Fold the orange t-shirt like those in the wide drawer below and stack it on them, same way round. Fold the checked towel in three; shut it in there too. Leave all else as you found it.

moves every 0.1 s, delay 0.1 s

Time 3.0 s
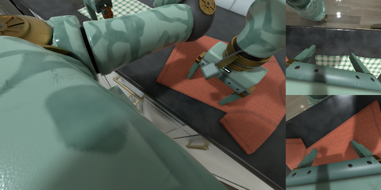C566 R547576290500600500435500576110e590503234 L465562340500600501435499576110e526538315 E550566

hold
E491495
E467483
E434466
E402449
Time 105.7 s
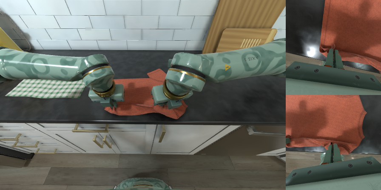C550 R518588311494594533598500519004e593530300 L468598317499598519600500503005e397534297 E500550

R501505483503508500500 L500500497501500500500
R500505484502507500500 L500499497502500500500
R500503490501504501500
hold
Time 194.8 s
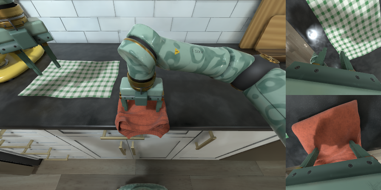C550 R498582301500600500600500496099e568544305 L423554323500600500571500570043e377510268 E500550

R500500494
hold
hold
hold
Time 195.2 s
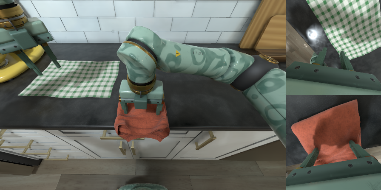C550 R498582300500600500600500495099e568544305 L423554323500600500571500570043e377510268 E500550

hold
R500495499
R500490499
R500488500
R500488500
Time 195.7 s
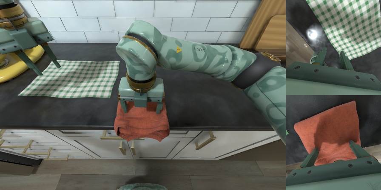C550 R498579300500600500600500495099e568542305 L423554323500600500571500570043e377510268 E500550

R500488499
R502488500501499500496 L500500499500499500503
R511487503501494500500 L503502496502495500500
R520486505500488500495 L505505493504490500500
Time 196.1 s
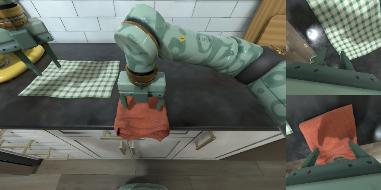C550 R500573300500600500600500499095e570538305 L423555322500600501569499573046e376510267 E500550

R524486506500486500500 L506506492504489499500
R524486507500485499495 L506506492504489499500
R524487507500485499500 L506506493505489499500
R524487506499485500496 L506507492505489499503
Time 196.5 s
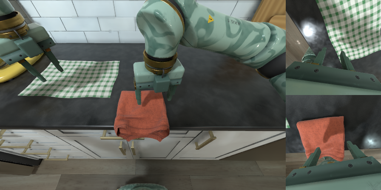C550 R510567303500600501598500522085e580531303 L426558319501600508555493583046e374513265 E500550

R525486506499485500500 L507506492504489499500
R524486506500485500496 L506506492504489499500
R524486507500486500500 L506506493505489499500
R522487506500487499500 L505506493504489499500
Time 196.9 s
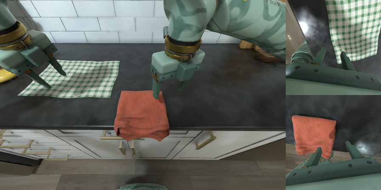C550 R521561306499600500590501543077e591525298 L429561316500599516540485591049e372516263 E500550

R513492503500492499500 L503503495502493499500
R505497501500497500500
hold
hold
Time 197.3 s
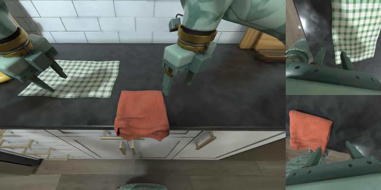C550 R525559307500600500586500550077e594523296 L429562315500598517534483593049e371517263 E500550

hold
B495499500
B486497500
B476495500
B468493500
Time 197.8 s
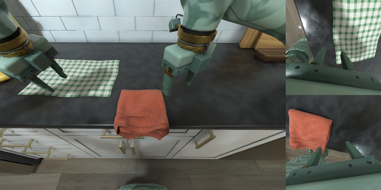C550 R525559307500600499587500550077e594523294 L429562314500599517534484593049e372517261 E500550

R500499498 B460492501
B452491501
B446489501
B440488500
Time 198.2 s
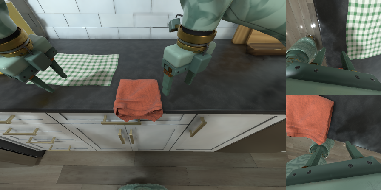C550 R524559307500600499587500550077e594523292 L429562314500599517534484593049e372517259 E500550

B438487500
B435487501
B435487501
B436487501
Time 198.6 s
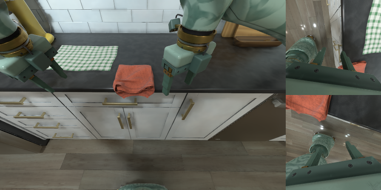C550 R524559307500600500587500550077e594523293 L429562315500598517534484593049e372517259 E500550

B437487501
B441488500
B445489500
B452490501
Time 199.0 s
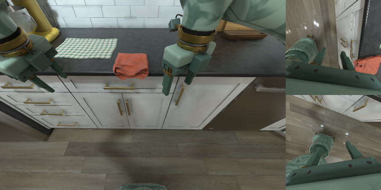C550 R524559307500600500587500550077e594523294 L429562315500598517534483593049e372517260 E500550

B460492501
B468494500
B477495500
B487497500
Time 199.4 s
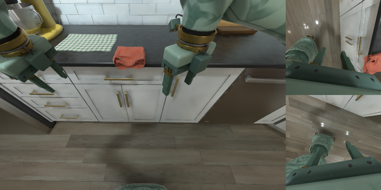C550 R524559307500600500587500550077e594523296 L429562315500598518534483593049e371517262 E500550

hold
L500501502
hold
hold
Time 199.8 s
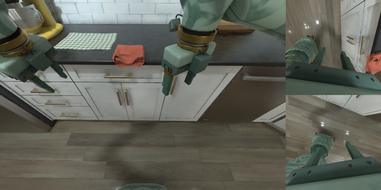C550 R524559307500600500587500550077e594523296 L429562314500598517534484593049e371517263 E500550

hold
hold
R498501499500499501500
R496501497499497503500
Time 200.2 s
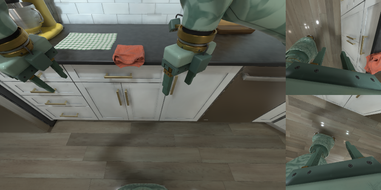C550 R524559307500600500587500550077e593524296 L429562315500598517534484593049e371517263 E500550

R494502496498495504500e503501499
R491503495498494506500e504499498
R488502492498493508500e503503499
R485502490497491511500e504506499
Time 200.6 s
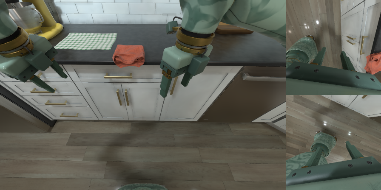C550 R520561305491599496581510558077e594525296 L429562315500598517534484593049e371517263 E500550

R482502488495490513500e504507499
R479501485494490515500e506507498
R476498482494490517500e506507498
R474494480494491520500e508508497
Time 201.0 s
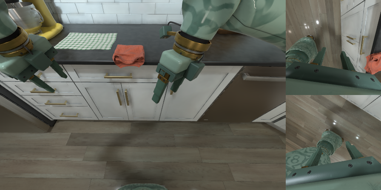C550 R512561300473595487568529567077e596527295 L429562315500598517534484593049e371517263 E500550

R472490478492492522500e508509497
R470485476491493525500e509509496
R470479476490496527500e508511496
R471473478488498528500e508512496
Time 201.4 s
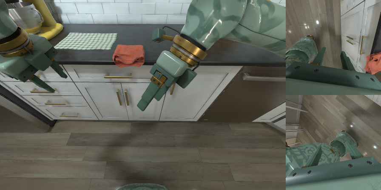C550 R499556290445579472546557569077e600531294 L429562315500598517534484593049e371517263 E500550

R472466482487501529500e509510495
R474460487486505530500e510510494
R478456494485508529500e509511495
R482454504484511529500e509512495
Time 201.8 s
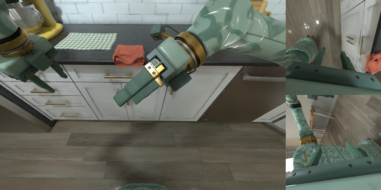C550 R487540283417541463517583554077e603535292 L429562315500598517534484593049e371517263 E500550

R487455513482515527500e509512494
R493458522481519525500e510512493
R500464531481521522500e509512493
R505472540480524519500e509512493
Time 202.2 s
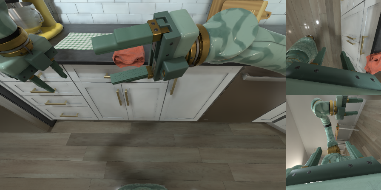C550 R483521290402497480492596528077e607539289 L429562315500598517534484593049e371517263 E500550

R510483546480526515500e508511493
R515494549480527512500e507511493
R520506549480527507500e508510492
R524515547480527504500e508509492
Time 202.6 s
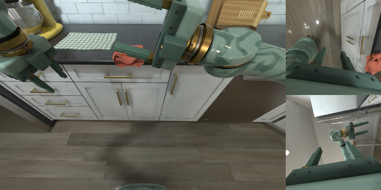C550 R488516311405478523478597504077e611543286 L429561315500598517534483593049e371517263 E500550

R527525543480527500500e507508493
R529533537481525497500e506507493
R531538531482524494500e506506493
R531540524483522491500e504505495
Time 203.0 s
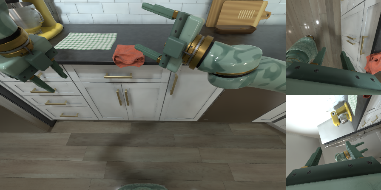C550 R500528329422491562477596484077e614547283 L429562315500598517534484593049e371517263 E500550

R531542517484519489500e505505495
R531541511485517489500e505504494
R530538506487515488500e504504495
R527534501488512488500e503503496
